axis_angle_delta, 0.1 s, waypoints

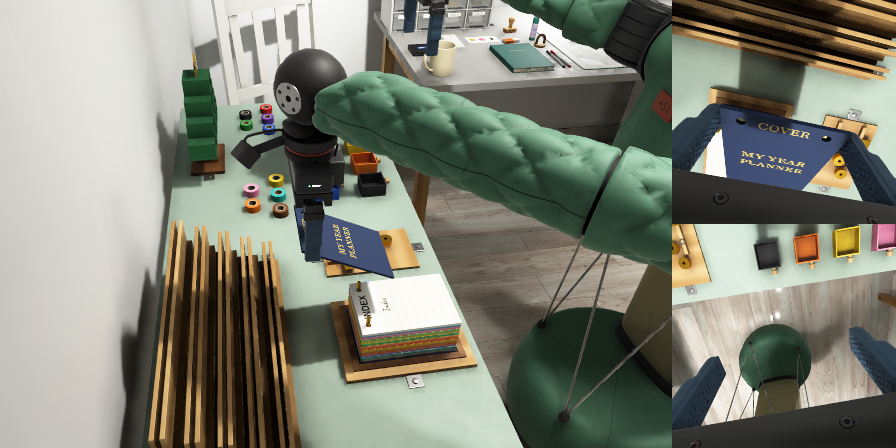R 608 -207 314, 0 0 -100, 0 -100 0, 110. L 895 147 193, 4 0 -100, -8 -100 0, 104. Camera 1006 752 684, -19 -76 -62, -97 24 1

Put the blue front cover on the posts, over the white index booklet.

right position: 0.0 0.1 0.0; rotation: -0.75 -0.66 0.05 0.1
left position: -4.4 3.1 -4.0; rotation: 0.09 1.00 0.00 13.6; gripper: 10.0
